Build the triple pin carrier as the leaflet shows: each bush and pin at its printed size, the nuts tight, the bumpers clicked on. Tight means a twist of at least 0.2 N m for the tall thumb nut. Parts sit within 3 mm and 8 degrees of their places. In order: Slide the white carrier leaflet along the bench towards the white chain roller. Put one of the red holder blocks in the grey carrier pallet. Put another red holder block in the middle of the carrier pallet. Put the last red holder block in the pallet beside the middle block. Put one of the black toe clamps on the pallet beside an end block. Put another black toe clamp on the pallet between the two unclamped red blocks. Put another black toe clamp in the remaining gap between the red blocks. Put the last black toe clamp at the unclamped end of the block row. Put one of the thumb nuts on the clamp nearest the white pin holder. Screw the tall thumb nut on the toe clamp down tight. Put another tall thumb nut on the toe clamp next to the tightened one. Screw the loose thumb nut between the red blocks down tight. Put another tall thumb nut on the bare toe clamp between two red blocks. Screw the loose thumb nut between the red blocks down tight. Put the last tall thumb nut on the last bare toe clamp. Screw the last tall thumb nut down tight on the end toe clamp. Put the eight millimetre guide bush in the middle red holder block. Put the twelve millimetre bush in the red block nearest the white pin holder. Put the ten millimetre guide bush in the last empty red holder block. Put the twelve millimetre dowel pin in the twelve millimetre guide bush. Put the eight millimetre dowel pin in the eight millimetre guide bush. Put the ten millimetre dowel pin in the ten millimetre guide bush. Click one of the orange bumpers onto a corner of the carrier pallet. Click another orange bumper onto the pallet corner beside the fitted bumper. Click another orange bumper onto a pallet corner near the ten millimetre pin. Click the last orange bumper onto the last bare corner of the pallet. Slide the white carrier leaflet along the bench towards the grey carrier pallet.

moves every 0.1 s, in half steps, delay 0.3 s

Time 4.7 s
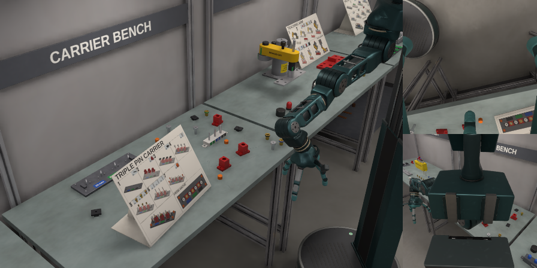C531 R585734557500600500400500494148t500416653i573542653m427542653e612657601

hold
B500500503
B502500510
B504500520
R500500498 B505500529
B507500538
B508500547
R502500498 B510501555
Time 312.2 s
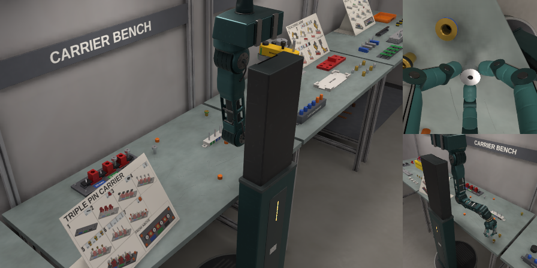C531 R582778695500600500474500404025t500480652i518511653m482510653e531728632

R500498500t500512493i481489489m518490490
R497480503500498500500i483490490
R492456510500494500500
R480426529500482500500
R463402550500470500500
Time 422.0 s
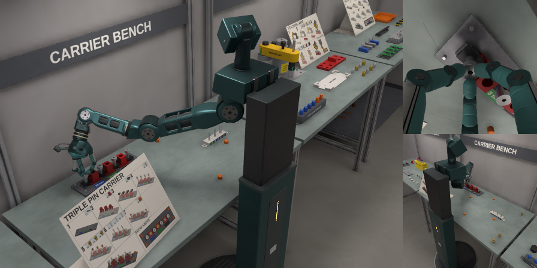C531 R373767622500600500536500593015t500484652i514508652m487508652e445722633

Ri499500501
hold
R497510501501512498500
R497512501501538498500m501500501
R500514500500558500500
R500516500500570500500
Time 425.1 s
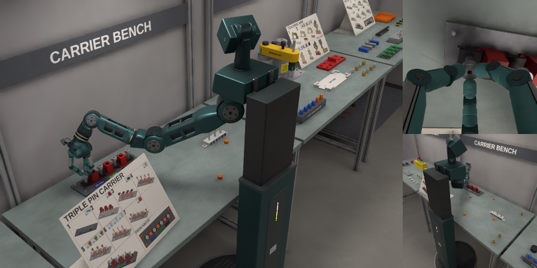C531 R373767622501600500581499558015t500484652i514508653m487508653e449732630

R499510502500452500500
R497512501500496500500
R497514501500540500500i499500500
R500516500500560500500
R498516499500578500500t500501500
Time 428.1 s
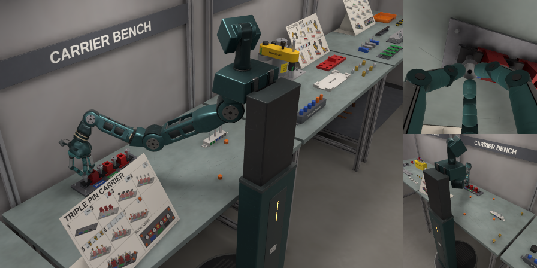C531 R373767622501600500568499574015t500484652i514508653m487508653e447727632

R499512502500478500500
R497514501500526500500i499499500
R497516501500554500500
R498516499500570500500t500501500
R498516499501588498500
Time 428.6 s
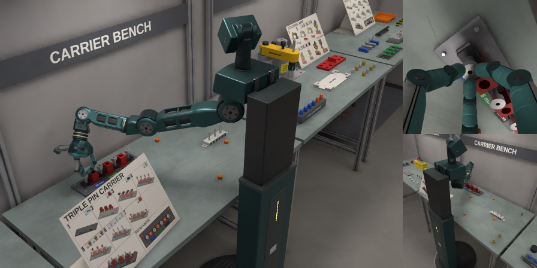C531 R373768622500600500528500596015t500484652i514508652m487507652e443716633

R498514499501600498500
R498510499500604500500
R498506499499564502500
R498500499501484503500
R498496499502424501500
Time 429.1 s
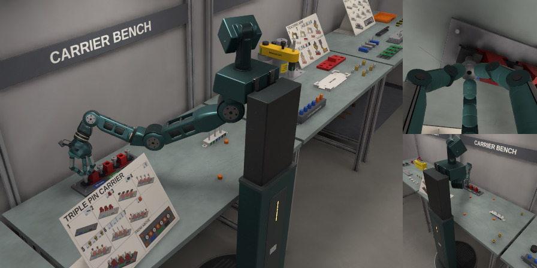C531 R373768623501600500583500556014t500485652i513508652m487508652e449732629

R497496501500404500500
R499500502499408502500
R499504502499422502500
R500506500499436502500
R499510502500450500500
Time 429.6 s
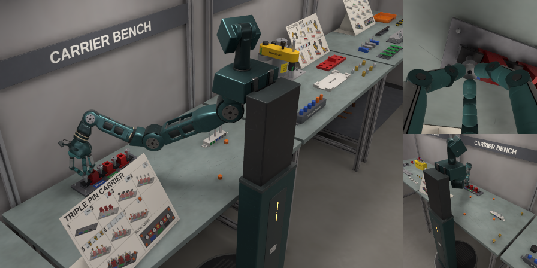C531 R373767622501600500570499571014t500485652i513508653m487508653e448729631

R497512501500492500500
R497514501500538500500
R500518500500558500500
R498518499501574498500t500499500
R498518499499592497500
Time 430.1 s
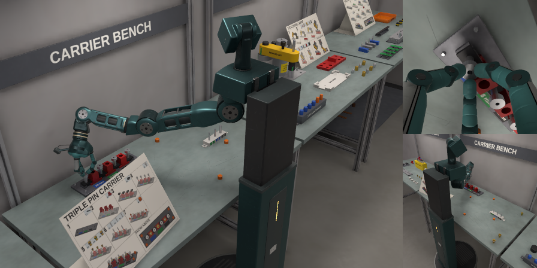C531 R373768622499600500529500596014t500485652i513508652m487508652e443717633

R498514499500602500500
R498510499500604500500
R498508499500574500500
R498508499501532503500t500500501i501500501
hold
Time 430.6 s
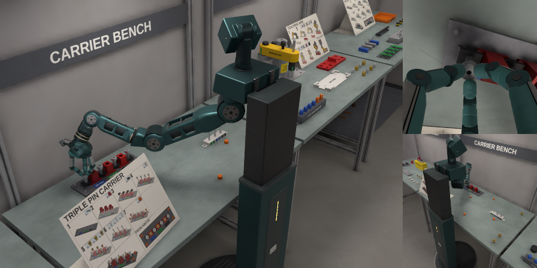C531 R373768623500600500586500551014t500485652i513507652m487508652e450733629

hold
R498502499501460498500t500499500i502501500m499501500
R498498499501416498500t500492500i507504500m493504500
R497498501500400500500t500488500i509505500m491505500
R497496501499402502500i507504500m493504500
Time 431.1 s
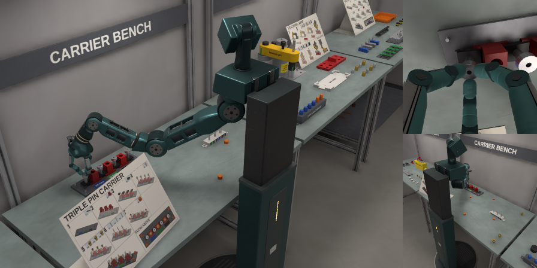C531 R373768623499600500598501521013t500485653i513507653m487508652e451736626

R499498502499416504500t500497500i503502500m497502500
R500504500497432501500t500501500
R497508501500440500500
R497510501500456500500
R502516501t500501500i499500500
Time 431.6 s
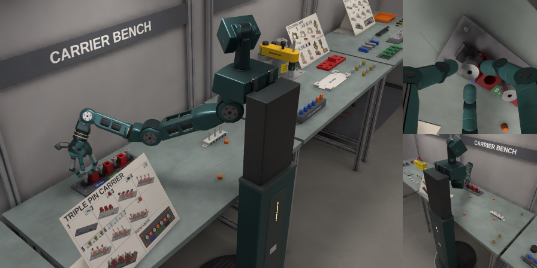C531 R373767622500600500550500587033t500474653i521512653m479512652e446725632

R502516501t500502500i499499500m501499500
R500510500t500506498i492496497m507496497
R500504500t500512495i485491493m514492494
Rt500519491i477487486m523487487
Rt500515493i482490490m518489490
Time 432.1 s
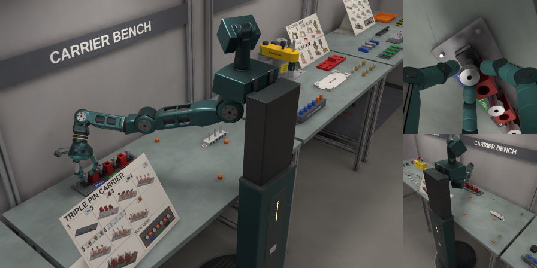C531 R373771622500600500521500598031t500476653i521512653m480512652e442712634

hold
R500500500500514500500m518489490
R500500500500536500500t500515493i482490490m519489489
R500500500500550500500
R500500500500560500500t500517491i479488487m522487486
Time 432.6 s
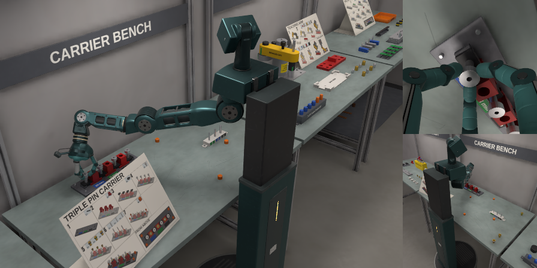C531 R373771623500600500522500597021t500481651i516509651m483510651e442712634

R500500500500574500500t500518491i478488486
R500500500502582501500i478487486m523487486
R500500500502584501500t500519490i476486485m524486484
R500500500499566502500i476486484m525485483
R498500499499530502500
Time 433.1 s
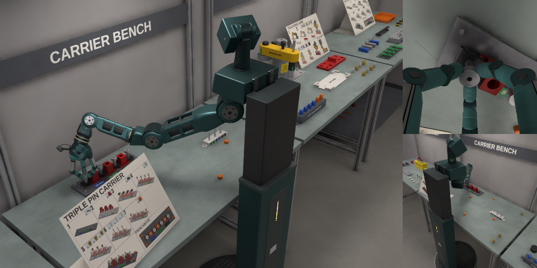C531 R373771622500600500572500570020t500481651i516509650m484509651e448730631

hold
hold
R498500499501520498500
R498498499501538498500
R498498499500528500500
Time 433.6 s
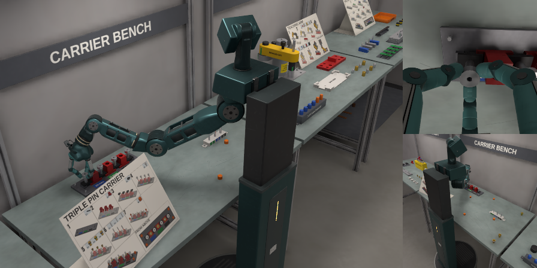C531 R373771622499600499592501538020t500482651i516509650m484509651e451736628

hold
hold
R498500499500500500500t500515493i481489489m519489489
Rt500505498i493496497m507496497
Rt500499500i501500500m499500500
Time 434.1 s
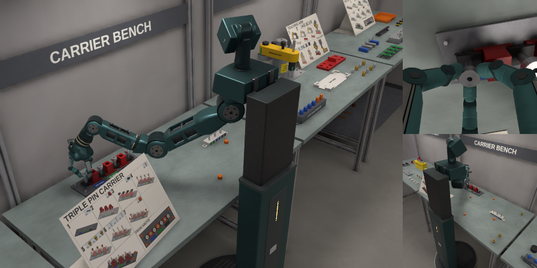C531 R373771622500600500598500520020t500482651i516509651m484509651e452737626

Rt500499500
Rt500499500i500500499
R500500500
R500500500500492500500
R500496500500456500500
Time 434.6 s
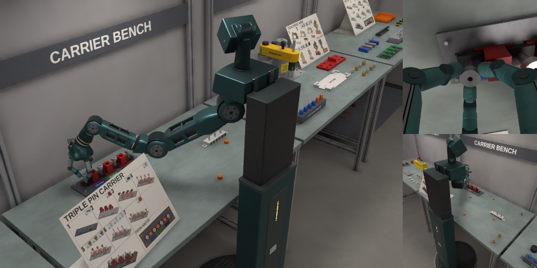C531 R373771622500600500598500520024t500480651i518510651m482511651e452737626

R500494500500418500500
R499494502500402500500
R499498502500402500500
R500500500498418499500
R500502500498436499500
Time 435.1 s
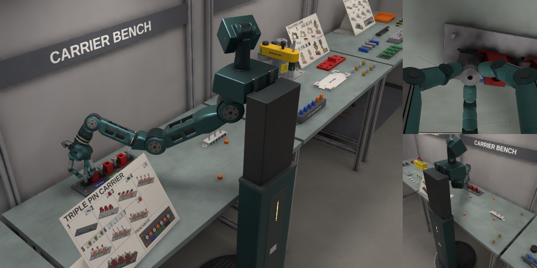C531 R373770622500600500581500558025t500479651i518510651m482511651e450735629

R499502502500442500500m501499499
R499502502500454500500t500499500i502501501m499500500
R502502501500478500500t500504499i496498499m505497498
R502504501t500508497i491495496m510494496
Rt500509496i490494495m511493495
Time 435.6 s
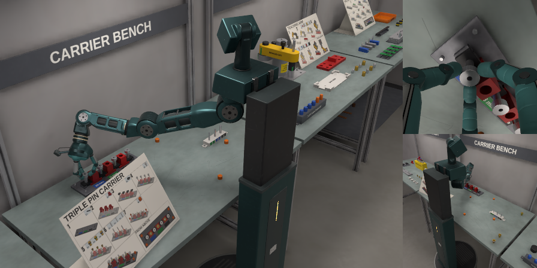C531 R373771622500600500526500597025t500479651i518510651m481511651e443718633

R500502500500510500500t500510496i488493494m513492494
R500502500500532500500t500513494i485492492m516491492
R500502500498548499500t500515493i483490491m519489490
R500502500500560500500t500518491i480488487m523487486
R500502500500572500500t500520489i477487485m525486484
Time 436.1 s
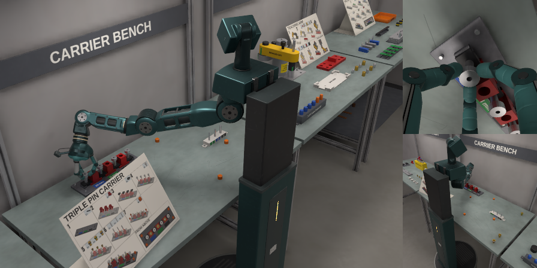C531 R373771622500600500527500596022t500481651i516509650m483510651e443715633

R501500498500582500500
R501500498500586500500
R501500498500572500500
R500500500501538503500
hold
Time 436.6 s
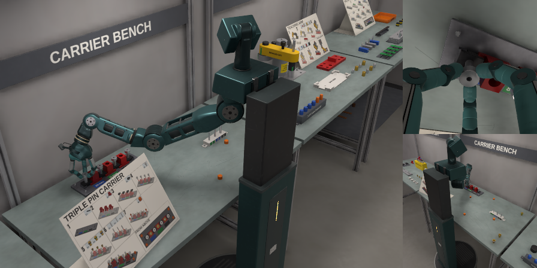C531 R373771623500600499585500553020t500481651i515509650m483510650e450734629

Rt500515493i482490490m519488489
R498500499t500512494i485492492m516490491
hold
R498500499500508500500t500514493i483490490m518489489
R498500499500528500500t500516492i481489488m521488487
R498500499500536500500t500518491i478487486m523486485
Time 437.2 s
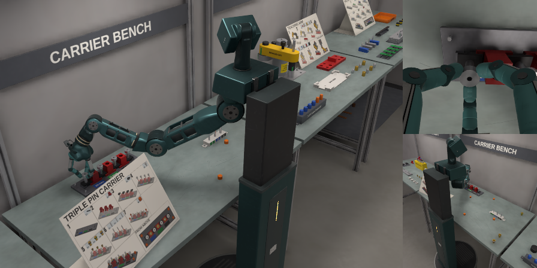C531 R373771623499600500592501539021t500481651i516509650m483510651e451736628

R498500499500522500500t500519490i477487485m524486484
hold
hold
Rt500512495i485492492m515491492
Rt500502499i497498499m503498499
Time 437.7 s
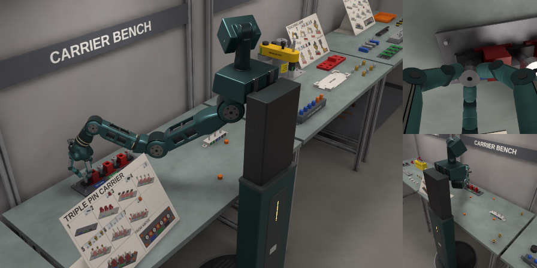C531 R373771623500600500598500520020t500482651i516509650m483510650e452737626

R500500500500484500500t500499500i501500500m499500500
R500496500500446500500t500499500
R500494500500412500500
R499496502500400500500
R499498502498406499500
R500500500498424499500t500501499
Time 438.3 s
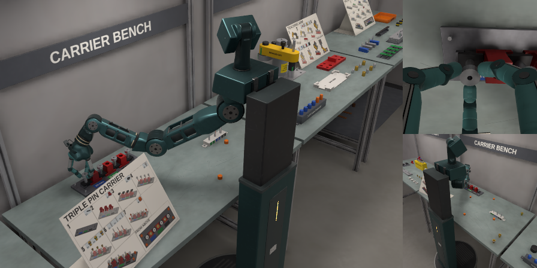C531 R373771622500600500588500547025t500479651i518510651m482511651e451736628

R500502500500438500500
R499502502500444500500t500498501i503502501m497502501
R500502500500462500500t500501500i498499499m503498499
R502502501500484500500t500508497i490494495m511494495
R502504501t500513494i483490491m517490491
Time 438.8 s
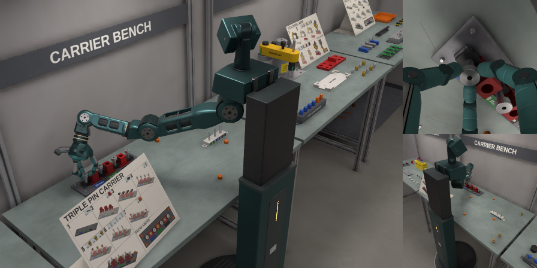C531 R373771622500600500532500595025t500480651i518510651m481511651e445721633

Rt500513495m516491492
R500502500500518500500t500513494i483490491m517490491
R500500500500540500500t500514494
R500500500500552500500t500514493i483490490m519489489
R500502500500564500500t500517491i479488487m522487487
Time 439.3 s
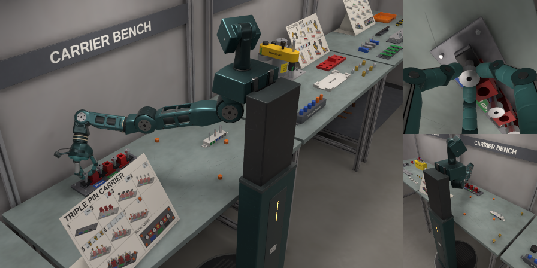C531 R373771622500600500522500598021t500481651i516509650m483510650e442712634

R500502500500576500500
R500502500500582500500t500519490i477486485m524486485
R500500500500584500500
R500500500499562502500
R498500499501528503500
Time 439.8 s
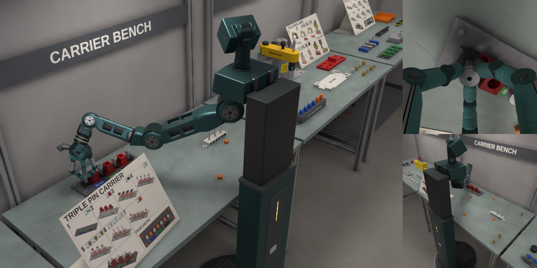C531 R373771622500600500573500569020t500482651i516509650m484510650e448730631

hold
hold
R500500500501522498500
R500500500501540498500
R500500500500530500500
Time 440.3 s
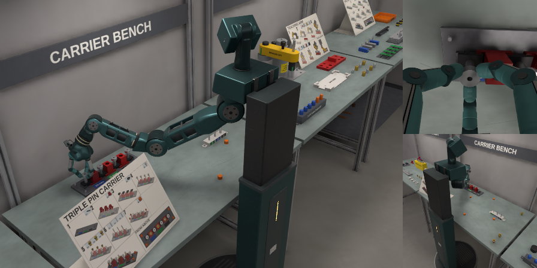C531 R373771622499600500592501539020t500482651i515509650m484509650e451736628

hold
hold
Rt500514493i482490489m518489489
Rt500505498i494496497m507496497
R500500500500494500500t500499500i501500500m499500500
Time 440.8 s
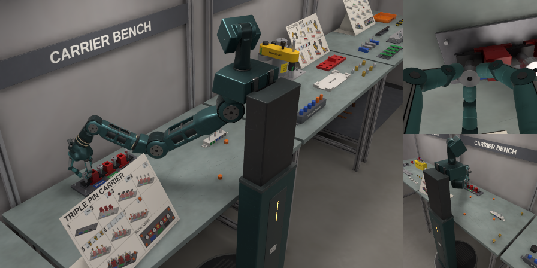C531 R373771622500600500598500521020t500482651i515509650m484509650e452737626

R500498500500458500500t500499500
R500494500500420500500
R499494502500404500500
R499496502498402499500
R500500500498418499500
R500502500499436502500t500501499
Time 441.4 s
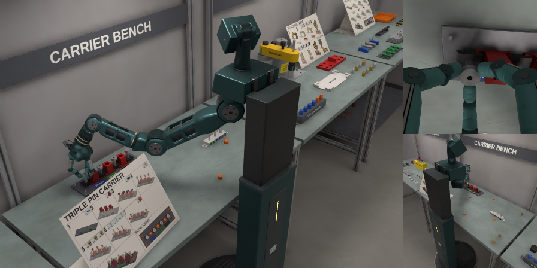C531 R373771622500600500587500550025t500479651i518510651m482511651e450735629

R499502502500442500500
R499502502500454500500t500502500i497498500m504498499
R502502501500478500500t500508497i490494495m511493495
R502504501t500513495i485491492m517490491
Rt500513494i484491491m517490491
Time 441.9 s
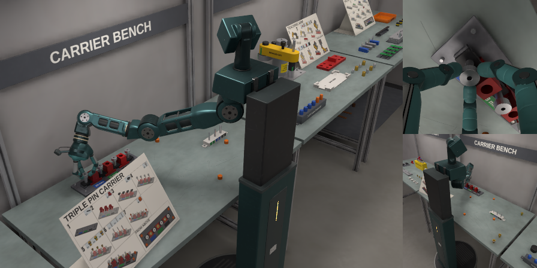C531 R373771622500600500530500595024t500480651i517510650m482511651e444718633

R500502500500510500500t500515493i482490489m519489489
R500502500498532499500t500517491i479488487m521488487
R500502500498548499500t500519490i477487485m524486485
R500502500500560500500
R500502500502574501500
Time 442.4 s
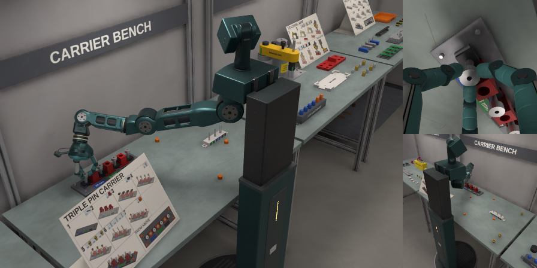C531 R373771622500600500527500596020t500482651i515509650m483510650e444719633

R500502500500584500500
R500502500500588500500
R500502500500574500500
R499502497500540500500
R499502497502514501500
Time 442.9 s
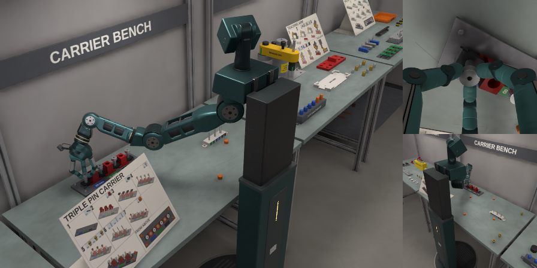C531 R373771622500600500574500567020t500481651i515509650m484509650e449732631

hold
hold
R501502498500522500500
R500502500500540500500
R498500499500530500500
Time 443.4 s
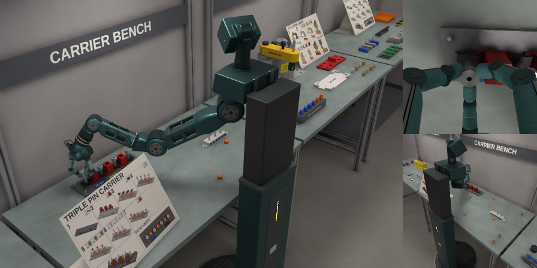C531 R373771623500600500592500539020t500482651i515509650m483510651e451736628

R498500499500512500500
hold
hold
Rt500510496i488493494m513492493
Rt500499500i499500500m501500500
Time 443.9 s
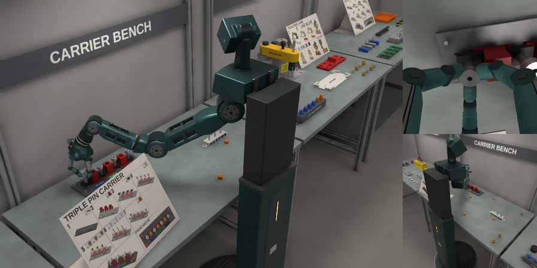C531 R373771623500600500598500521020t500482651i515509650m483510651e452737626

R500498500i501500500m499500500
R500500500t500499500i501500500m499501500
Rt500499499i501501499m499501499
Rt500499500
R500498500t500498500m499501500
R501486503t500498500i501501500
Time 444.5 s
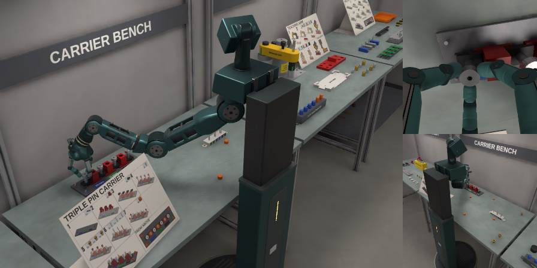C531 R373771623500600500598500521025t500480651i517510651m481511651e452737626

R505474509500502500500
R517472528501504498500t500498500i502501501m498501500
R527478550499508497500t500497501i503502502m497501501
R543488575499512497500t500497501i504502502
R554498591499514497500m498501501
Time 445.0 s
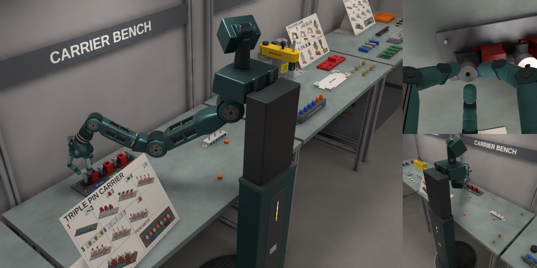C531 R374767624500600500598500519029t500477651i519511650m480512651e451737626

R561502595499514497500t500498501
R565502597501516498500
R566502598501518498500i501501500
R567502596500518500500
R566500593502518501500
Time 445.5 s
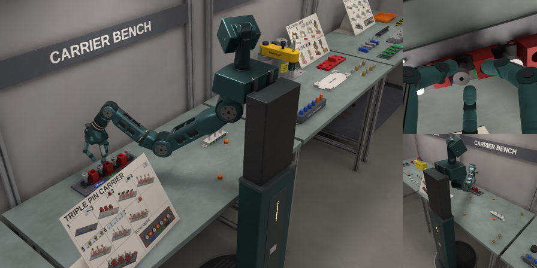C531 R387765646501600499600499507036t500473652i523513652m477513652e457744637

R568500594502520501500
R568502594501520498500
R569504592501520498500
R569502592500520500500
R569504592501520498500
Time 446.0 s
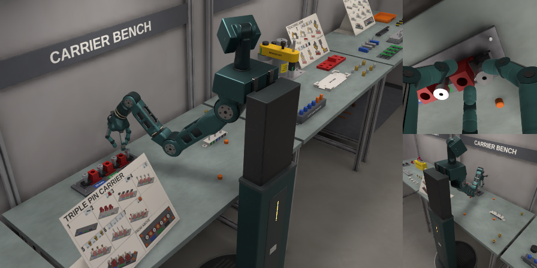C531 R406765673499600499599501489037t500473652i524514652m477513652e468752650

R568504594501520498500
R569504592501520498500
R569504590501520498500
R571504591500520500500
R571502591500522500500
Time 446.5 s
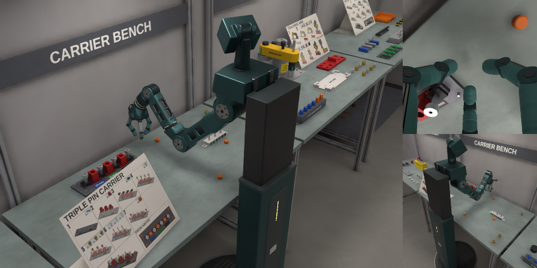C531 R425766699500600499595500470037t500473652i524514652m477513652e478754662

R573504592501522498500
R574504590501520498500
R575504588500520500500
R575504586500520500500
R577502587501520498500
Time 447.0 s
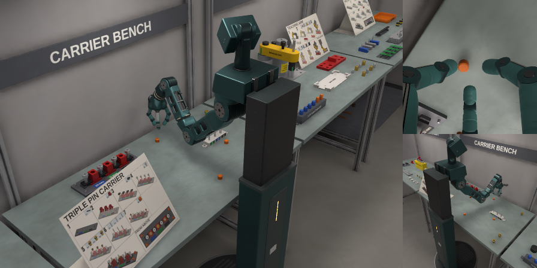C531 R445768724500600499587499452037t500473652i524514652m477513652e488753674

R578502585501520498500
R579502583500520500500
R579504583500518500500
R581502582500520500500
R583502578503520499500
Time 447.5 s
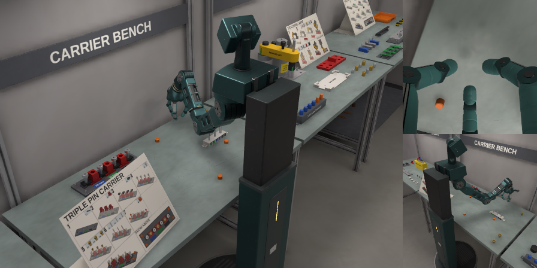C531 R467769748501600498576498436037t500473652i524514652m477513652e499748686

R585500577503520499500
R584500575502520501500
R580502569504518501500
R565512552504516500500
R546522536504512500500
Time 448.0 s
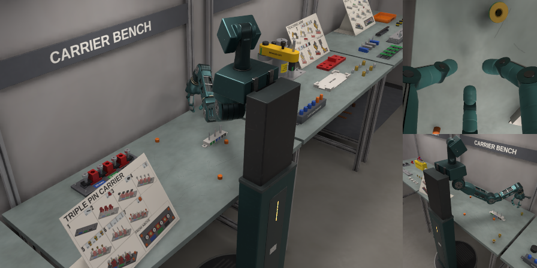C531 R490769770500600497563497422037t500473652i524514652m477513652e511738697

R522528520
R506528507
R498516499503500499500
R498506499
hold
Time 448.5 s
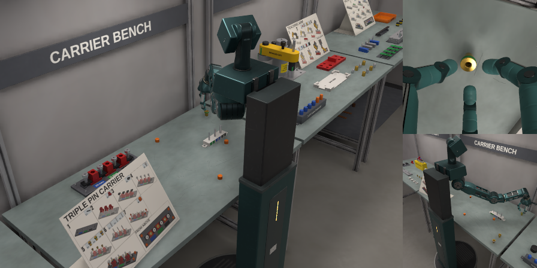C531 R503775781499600499554499416037t500473652i524514652m477513652e519731702

hold
R497508501
R494520504t500503500i498499500m502499500
R495524502t500505500i496498500m504498500
R497520501t500505500
